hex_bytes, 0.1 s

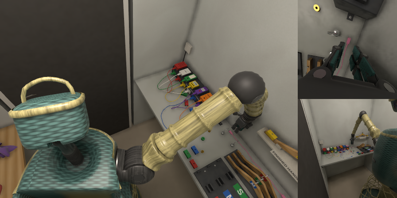R 665 1068 555, 9 99 6, 88 -11 45, 26. Base. Camera 1180, 5 81 58, 100 -6 0

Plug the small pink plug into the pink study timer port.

7EE8038667F87F47FCC3F800800800
